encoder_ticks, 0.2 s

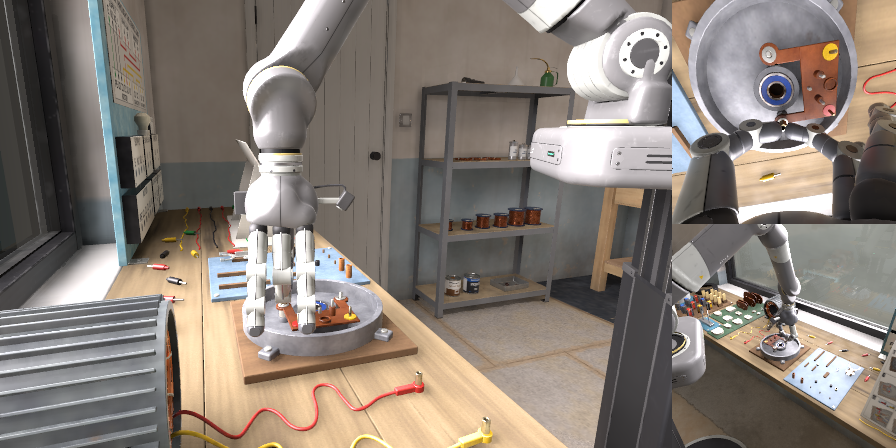R joints -10 48 22 102 -35 40 -73, 542 261 52, -2 5 -100, -32 95 5, 3, tips 0 -15 158, 30 113 166, 0 11 161, -30 111 168. Torso joints 901. Base. Camera 339 792 286, 22 -95 -22, -97 -23 0
1939,2594,2301,3212,1654,2498,1212,3,0,-15,158,30,113,166,0,11,161,-30,111,168,901,0,0,2048

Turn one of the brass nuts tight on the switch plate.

1884,2575,2230,3224,1742,2458,1476,0,0,-13,157,30,110,168,0,8,159,-30,111,167,901,0,0,2048
